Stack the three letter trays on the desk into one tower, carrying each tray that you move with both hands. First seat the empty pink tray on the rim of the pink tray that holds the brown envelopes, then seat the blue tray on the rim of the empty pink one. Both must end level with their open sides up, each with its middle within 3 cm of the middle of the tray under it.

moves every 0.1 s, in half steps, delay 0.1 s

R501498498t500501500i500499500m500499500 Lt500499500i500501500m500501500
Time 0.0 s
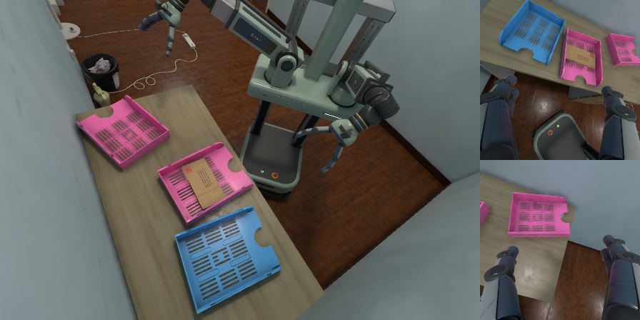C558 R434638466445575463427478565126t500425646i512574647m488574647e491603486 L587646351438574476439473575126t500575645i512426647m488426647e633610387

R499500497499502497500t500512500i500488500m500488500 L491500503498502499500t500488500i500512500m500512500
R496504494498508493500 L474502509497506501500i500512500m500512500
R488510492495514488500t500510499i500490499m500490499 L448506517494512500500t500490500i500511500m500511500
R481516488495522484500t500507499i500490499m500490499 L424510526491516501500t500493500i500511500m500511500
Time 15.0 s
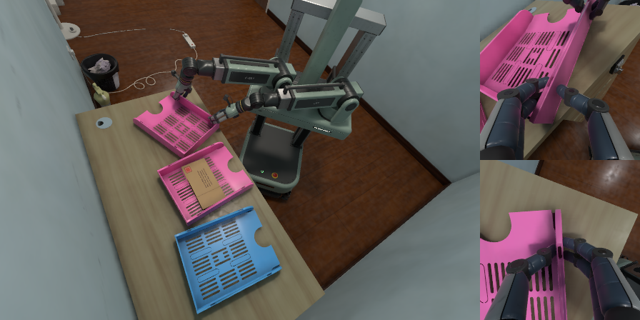C558 R453713465472594519558501581003t500490645i512510646m488510646e494658459 L498713436420560499523533592007t500503643i512479646m488479647e572675442

Lt500526501i500486500m500485500
Lt500521501i500492500m500485499
Lt500511501i500500501m500488499
Lt500503501i500505500m500492499
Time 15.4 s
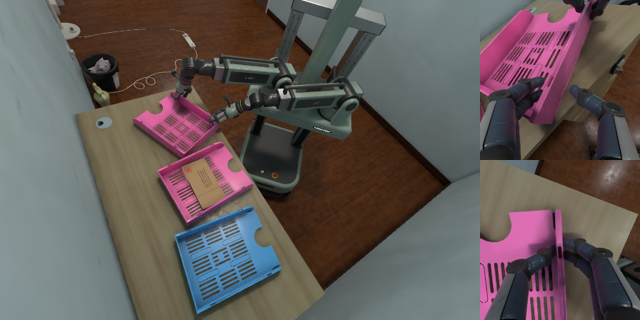C558 R453713465472594519558501581003t500490645i512510646m488510646e494658459 L498713436420560498523533592045t500528645i512467646m488464646e572675442

Lm500496500
hold
Li500501500m500501501
Lm500503501
Lm500504501
Lm500504500
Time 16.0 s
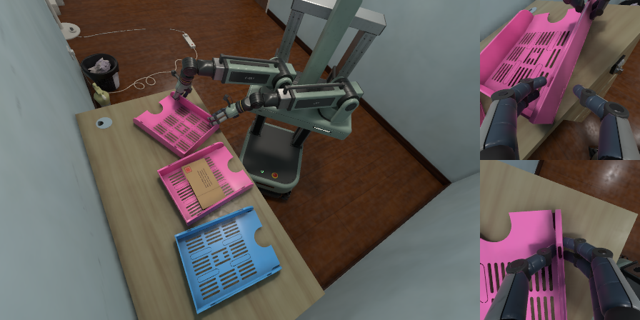C558 R453713465472594519558501581003t500490645i512510646m488510646e494658459 L498713436420560498523533592045t500529645i512472646m488462647e572675442

Lm500504500
Lm500504500
hold
Lm500503500
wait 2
L503498499
hold
R503496499
L503496499
Lm500500499
L505488497
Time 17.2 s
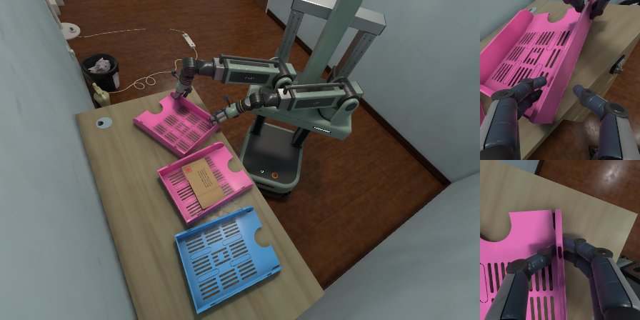C558 R453713465472594519558501581003t500490645i512510646m488510646e494658459 L498713436420560498523533592043t500529645i512472646m488467647e572675442

L508474494m500499500
L507454485m500500501
L504432474m500503500
L491420455499500497500m500506500
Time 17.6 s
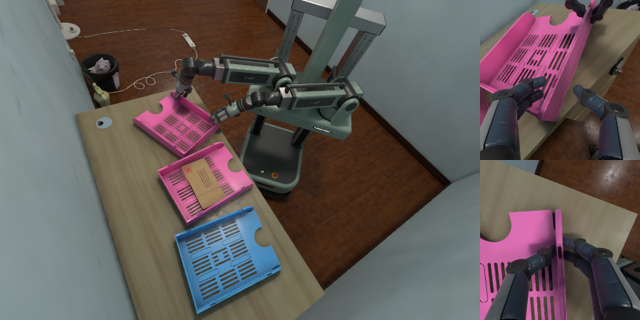C558 R453713465472594519558501581003t500490645i512510646m488510646e494658459 L499709435420560498523533592043t500529645i512472646m488466647e573672441

R501496498 L478418432499500496500
L461428412499500491500
L446446399499502489500
L439466390497502489500
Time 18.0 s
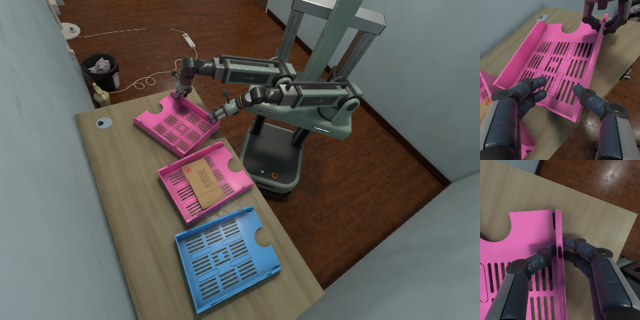C558 R453712465472594519558501581003t500490645i512510646m488510646e494658459 L494696423422563498524533591040t500529645i512472646m488472646e565660431

L436482385498502487500
L437492383496502486500
L439498382496504486500
L440504380499506485500
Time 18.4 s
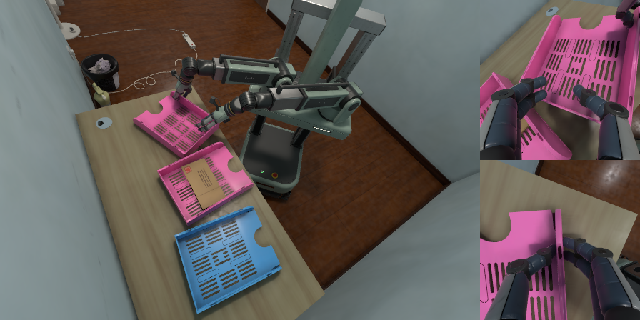C558 R453712465472594519558501581003t500490645i512510646m488510646e494658459 L485694407427568498528532591040t500529645i512472646m488472646e555656419

L442510379499506485500
L443514383500506487500
L446516392499508489500
L451524417499506491500
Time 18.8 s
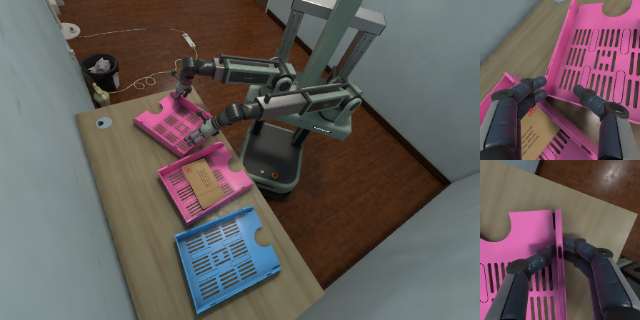C558 R453712465472594519558501581003t500490645i512510646m488510646e494658459 L476696388432573501533530589040t500529645i512472646m488472646e541654401

L458538453
L466552489
L472558508
L476554515500500500500
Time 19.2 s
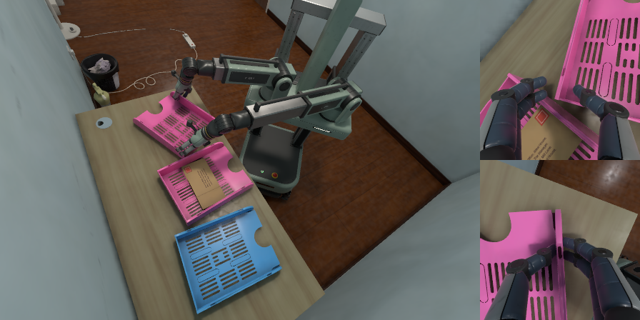C558 R453712465472594519558501581003t500490645i512510646m488510646e494658459 L468704381435576502536529588040t500529645i512472646m488472646e530659391

L478548516
L481540513
L486532510
L492524506
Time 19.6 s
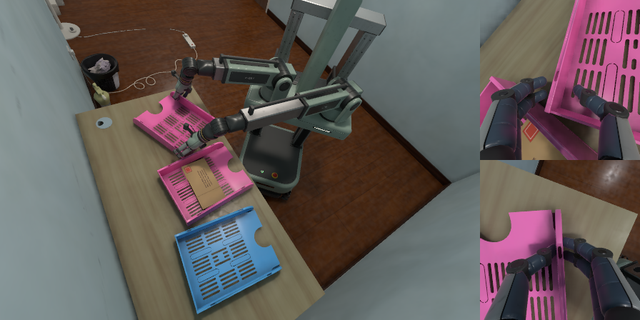C558 R453712465472594519558501581003t500490645i512510646m488510646e494658459 L465711383435576502537529588040t500529645i512472646m488472646e527665393

hold
hold
hold
hold
Lt500495500i500505500m500505500
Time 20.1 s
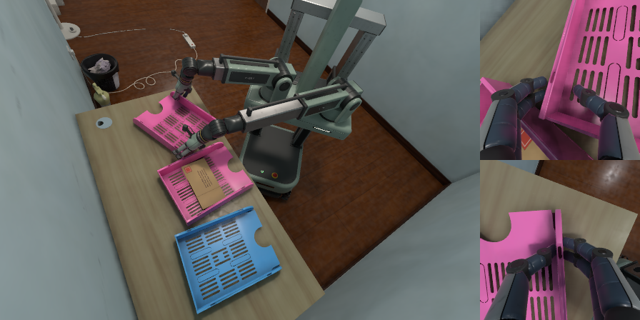C558 R453712465472594519558501581003t500490645i512510646m488510646e494658459 L464713384435576502536529588040t500529645i512472646m488472646e527667393

hold
Lt500495500i500505500
Lt500495500i500505500m500505500
Lt500495500i500505500
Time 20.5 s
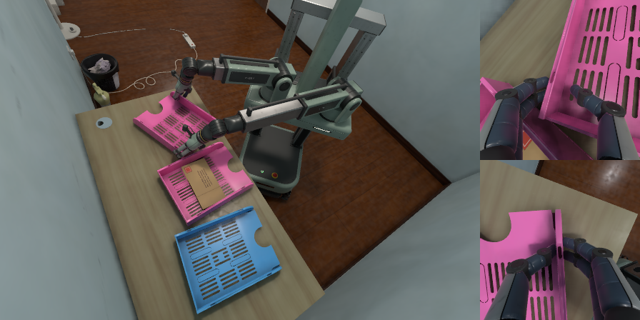C558 R453712465472594519558501581003t500490645i512510646m488510646e494658459 L464713384435576502536529588028t500523645i512478646m488477646e527667393

Lt500495500i500505500m500504500
Lt500495500i500505500m500504500
Lt500495500i500505500m500505500
Lt500495500i500499500m500505500
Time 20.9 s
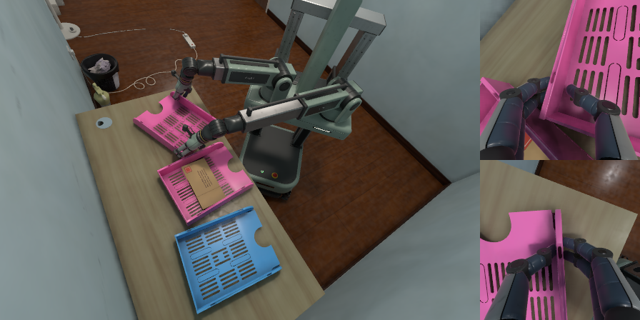C558 R453712465472594519558501581003t500490645i512510646m488510646e494658459 L464713383435576502536529588017t500517645i512482647m488482647e527667393

L502498501t500495500m500505500
Lt500495500i500498500m500500499
Lt500495500m500499500
Lt500495500m500499500
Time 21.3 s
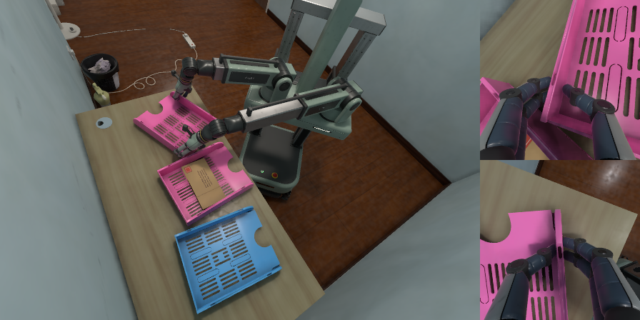C558 R453712465472594519558501581003t500490645i512510646m488510646e494658459 L464713384435576502536529588012t500511645i512481647m488483647e527667393

Lt500495500
Lt500498499i500503499m500503499
Lt500490495i500510497m500510497
Lt500482489i500517494m500517493
Lt500478487i500518493m500520492
Lt500479487
Li500517493
hold
Lt500480488m500519492
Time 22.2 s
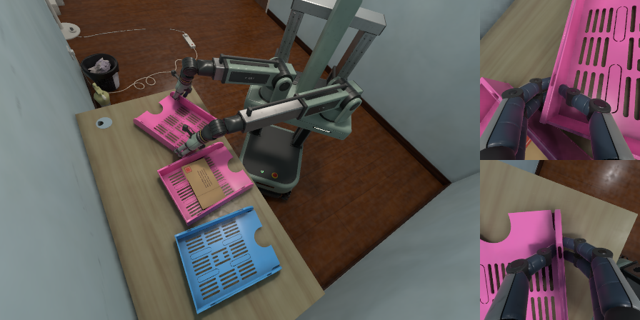C558 R453712465472594519558501581003t500490645i512510646m488510646e494658459 L464713384435576502537529588003t500505644i512485646m488485646e527667393

hold
R503490499 L501490498
R503484499 L501484498
R503474499 L503474499
R502468501 L503468499
R502466501 L502466501
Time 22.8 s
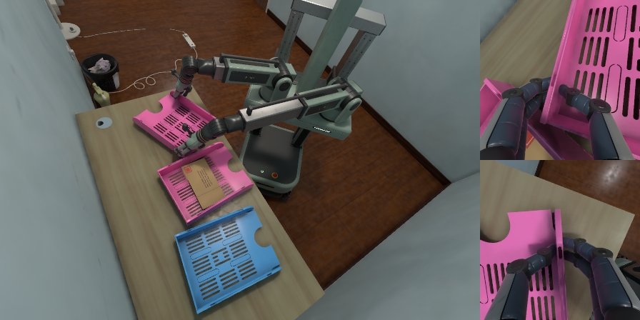C558 R453710465472594519558501581003t500490645i512510646m488510646e494656459 L464710384435576502537529588003t500505644i512485646m488485646e527665393

R502468501 L502470501
L503478499
L503486499
R503492499
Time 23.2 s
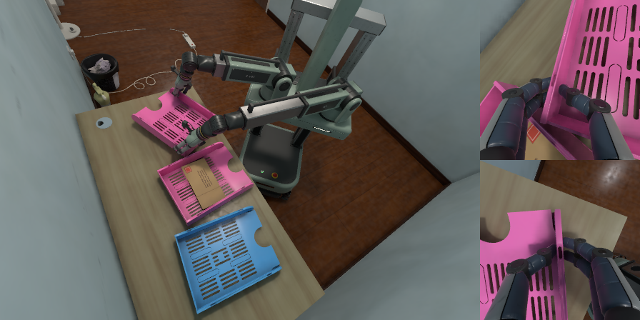C558 R453706465472594519558501581003t500490645i512510646m488510646e494653459 L464707384435576502537529588003t500505644i512485646m488485646e527662393

hold
hold
Rt500522488m500481491
R503494499 L503494499
R501478498 L503478499
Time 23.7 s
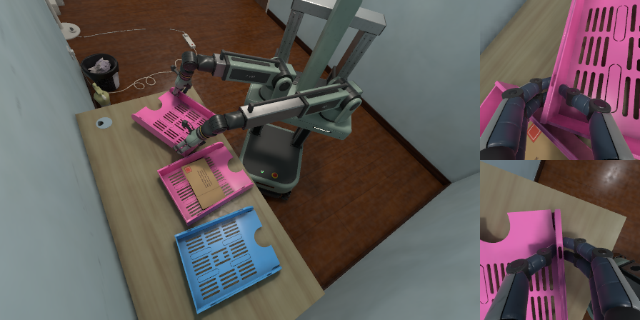C558 R453706465472594519558501581003t500490645i512510646m488510646e494653459 L464706384435576502537529588003t500505644i512485646m488485646e527661393

R501458498 L503458499
R501430492500498500500 L511432493500496500500
R500414481500492500500 L524416485500492500500
R498426453501480498500 L553426465500480500500
